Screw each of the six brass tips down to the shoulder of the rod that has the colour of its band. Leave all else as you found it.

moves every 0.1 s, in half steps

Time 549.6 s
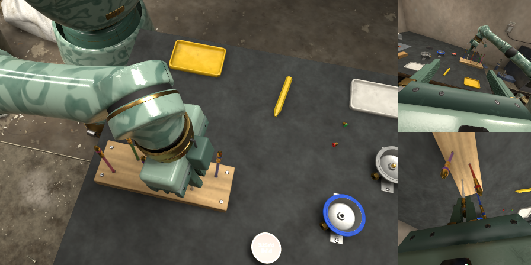C567 R502633286526596492529501596007e423598317 L539596400480509402402494519110e544622519

R492498494500626498500
R490498495500624498500
R490500497500624498500
R490500499502624498500
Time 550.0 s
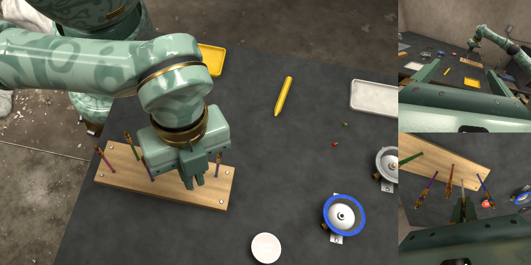C567 R500633284510596474593500536007e428591322 L539596400480509402402494519110e544622519

R490500501502624498500
R492500504500616498500
R496498504498574498500
hold
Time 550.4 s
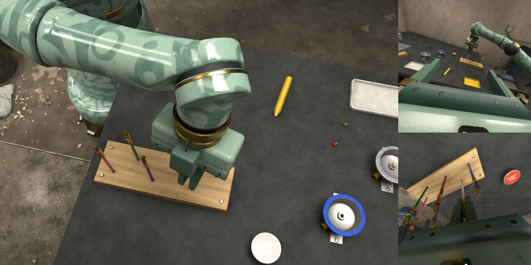C567 R498633284487596476589501455007e442591331 L539596400480509402402494519110e544622519

hold
R502498502500500498500
hold
hold
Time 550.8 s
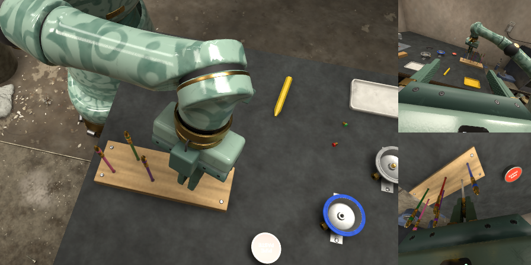C567 R498633285486596476587501450007e442591331 L539596400480509402402494519110e544622519

R506500500500450498507e461482478
R510500499500400500500
R508498498498376500500
R510498501500374498500
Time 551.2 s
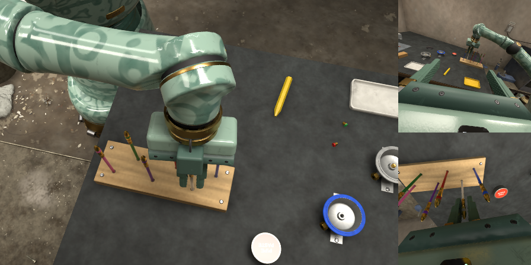C567 R500633284500596473600501504014e432589325 L539596400480509402402494519110e544622519

R508498504500374498500
R508498506500378500500
R506498506498376500500
R506498508498376500500
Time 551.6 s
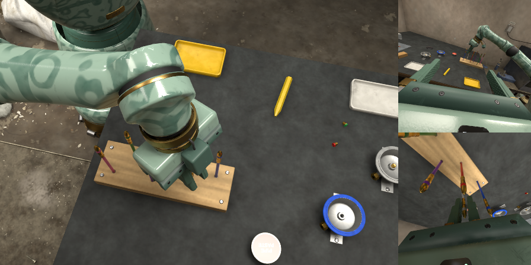C567 R501633285522596484559500581014e422597318 L539596400480509402402494519110e544622519

R503500510498378500500
R501500510498376502500
R497500510498376502500
R497500512500384502500
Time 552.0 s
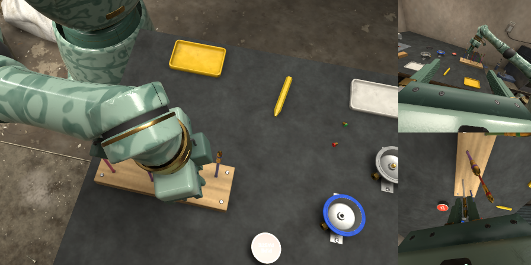C567 R502633287527596504484500599014e428602318 L539596400480509402402494519110e544622519

R498500508500428500500
R500500506500470500500
hold
R498498500
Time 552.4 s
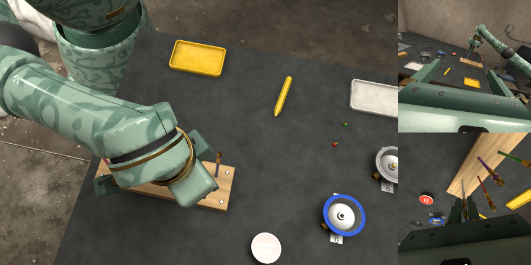C567 R501633288523596516443499582014e434602322 L539596400480509402402494519110e544622519

R500498500498510500495
R500496496498552500500e457498478
R500496492498596500497
R499498490500620500500
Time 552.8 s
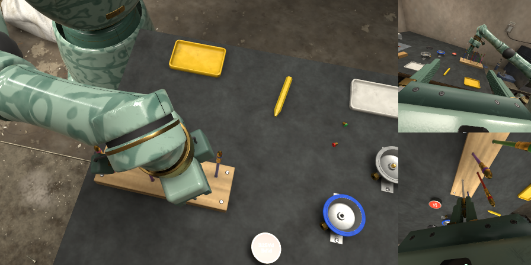C567 R502633287526596506474501597008e427602319 L539596400480509402402494519110e544622519

R499498490502624498497
R496498492500626498500
R494498492500626498500e495460510
R492498496500624498500e513456519
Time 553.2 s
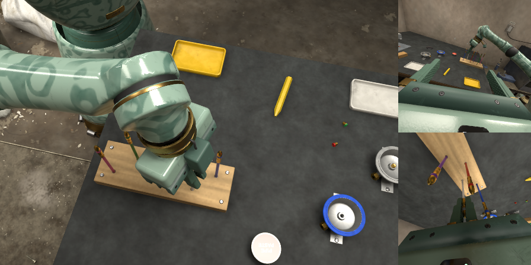C567 R501633285521596484560500580007e423596318 L539596400480509402402494519110e544622519

R490498495500622498500e529460526
R490498499500624498500
R490500501500624500500
R490500503500624500500
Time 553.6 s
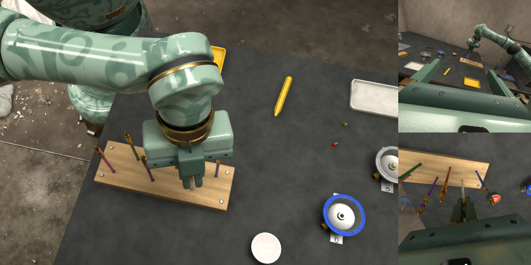C567 R499633284500596473600501504007e432590325 L539596400480509402402494519110e544622519

R492498506500616498500
R494498506498574498500
R498498504498528500500
hold
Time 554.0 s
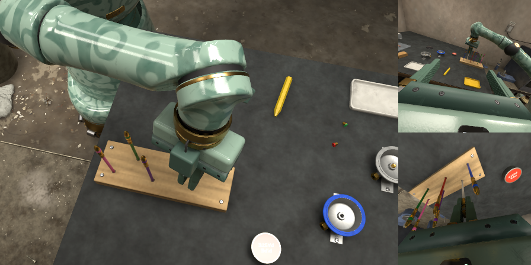C567 R498633285486596477587501450007e442591331 L539596400480509402402494519110e544622519

L498498502
R502498502500490500507
R504498500500450500500
R508498500500404500500
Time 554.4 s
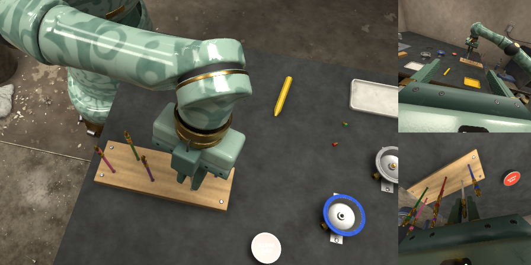C567 R498633285489596475593501463014e440590330 L539596400480509402402494519110e544622519

R508498498500382498500
R510498501500374500500
R510498503498376500500
R508498506498376500500
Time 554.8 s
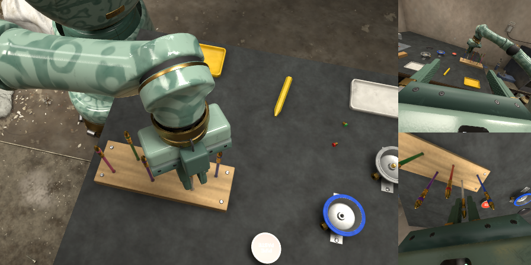C567 R501633285512596476588501548014e426593320 L539596400480509402402494519110e544622519

R506498508500378500500
R504500508500376500500
R503500510500378500500
R499500510498378502500
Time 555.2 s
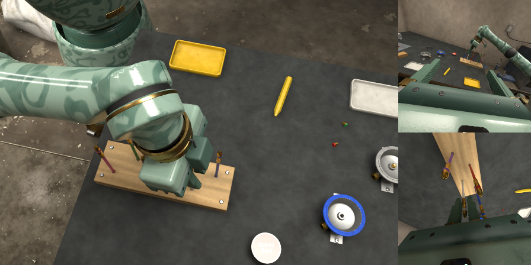C567 R502633286527596495519500598014e423601317 L539596400480509402402494519110e544622519

R499500512498376502500
R497500510498384500500
R498500508500426500500
hold
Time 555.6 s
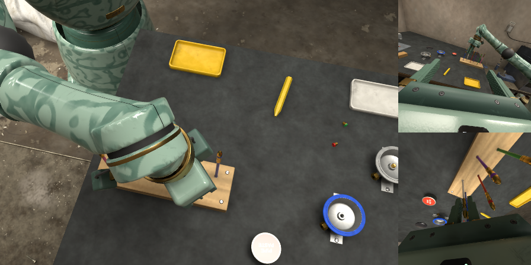C567 R501633288523596515446500584014e433603321 L539596400480509402402494519110e544622519

hold
hold
R502498494498550500495e461500482
R503498490500600498500
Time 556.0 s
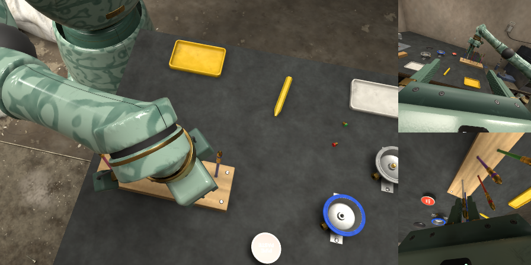C567 R502633288524596512454501589012e431602320 L539596400480509402402494519110e544622519

R499500490500624498496
R499500490502626498497
R496500492502626498500
R494500492500624498500
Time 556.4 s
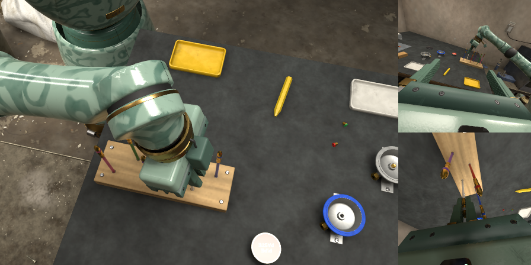C567 R501633286525596489540500591007e423599317 L539596400480509402402494519110e544622519

R492500494500624498500e513458517
R490500495500624500500e531458528
R490502497502624500500e546464537
R490502499500624498500
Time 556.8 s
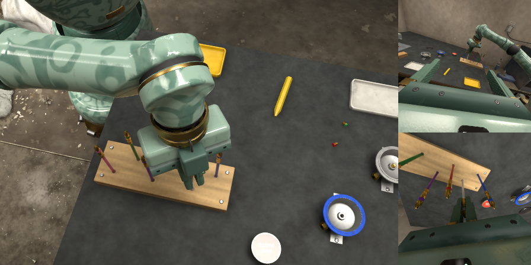C567 R500633284506596474597501525007e429591322 L539596400480509402402494519110e544622519

R490502501500624498500
R490502503500616500500
R494500504500574500500
hold
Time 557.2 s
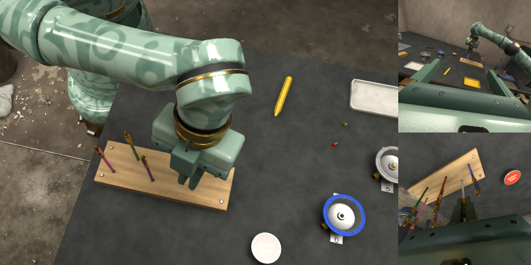C567 R498633285486596477588501452007e442591331 L539596400480509402402494519110e544622519

R500500502500504498500
hold
hold
R504502498500450500507
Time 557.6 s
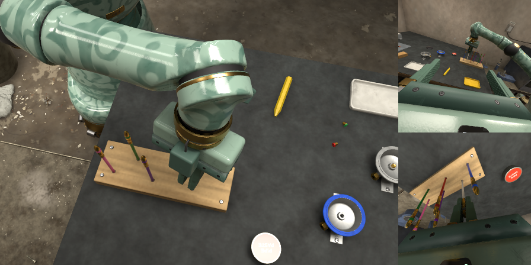C567 R498633285486596477586501450007e442591332 L539596400480509402402494519110e544622519

R508502498498400500500
R508500498498376500500
R510496503500372500500
R510496505500374500500e446524463
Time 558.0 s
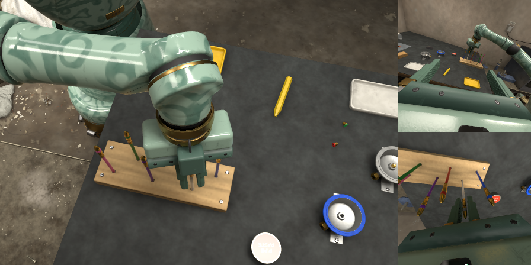C567 R499634284503596473599501515014e428592322 L539596400480509402402494519110e544622519

R508498504500376500500e456530471
R506498506500376500500
R506498508498378500500
R503500510498376500500
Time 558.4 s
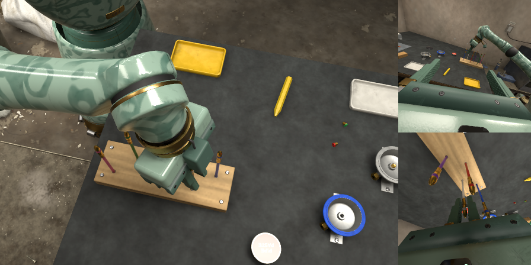C567 R501633286525596489540500592014e422599317 L539596400480509402402494519110e544622519

R501500510498376502500
R499500510498376502500
R497500512500384502500
R497502510500424500500
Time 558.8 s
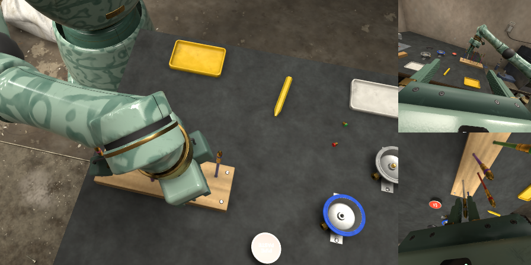C567 R501633288524596512454500589014e431603320 L539596400480509402402494519110e544622519

hold
hold
hold
R500496496500550500495
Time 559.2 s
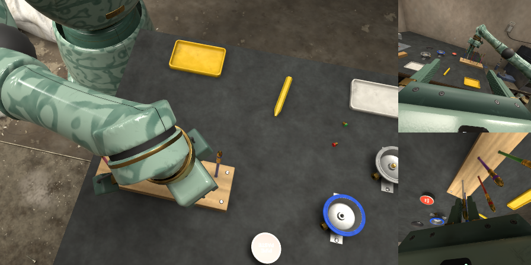C567 R501634288523596515444501583014e433602321 L539596400480509402402494519110e544622519

R500496492500600500500e442496471
R499496490502624500497e439486479
R498498492502624498500
R496498492502624498500
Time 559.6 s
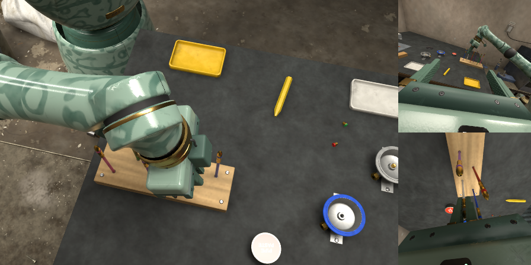C567 R502633286526596495518500598007e423600317 L539596400480509402402494519110e544622519

R494498492500626498500
R492498494500622498500
R492498496502624498500
R490500497502624498500
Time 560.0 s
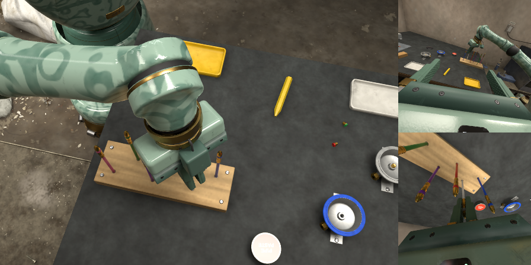C567 R500633285512596476589500546007e426593320 L539596400480509402402494519110e544622519

R490500499500622500500e556470543
R490500501500624500500
R490500503500616498500
R494498504500572498500
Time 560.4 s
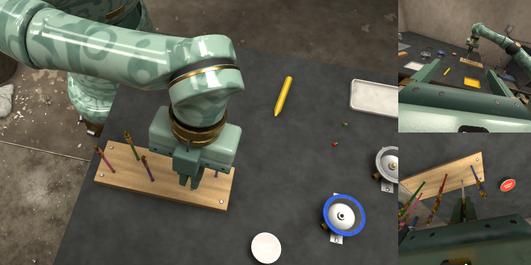C567 R498633285489596475592501462007e439590329 L539596400480509402402494519110e544622519

R498498502500528498500
hold
hold
R502500498498450500507
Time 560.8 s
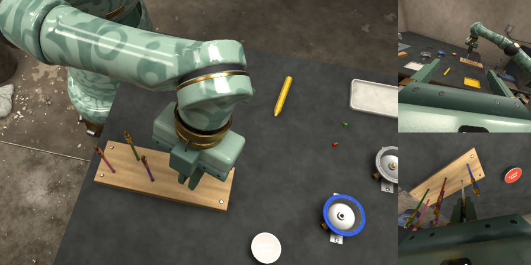C567 R498633285486596477587501450007e442591331 L539596400480509402402494519110e544622519

R508500498498400500500
R508496498500376498500
R510496503500374500500
R510498505500376500500e448526463
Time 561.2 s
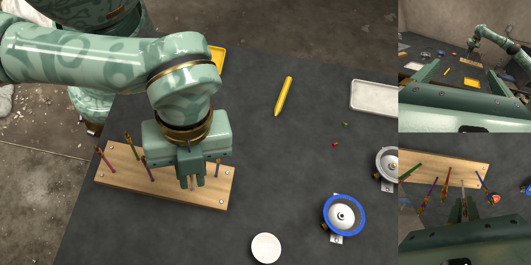C567 R499633284504596473599500516014e428592322 L539596400480509402402494519110e544622519

R508500506500376500500e458528472
R506500506500376500500e471534478
R504498508498378500500
R503500510498376502500
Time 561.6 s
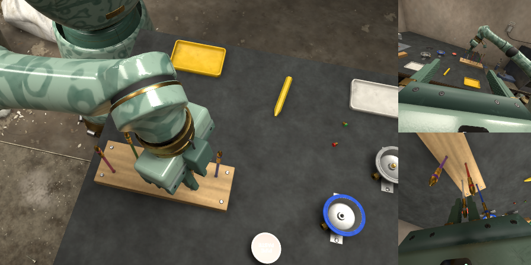C567 R501633286525596489540500592014e422598317 L539596400480509402402494519110e544622519

R501500510500376502500
R499500510500376502500
R497500510498384500500
R497500510498426500500
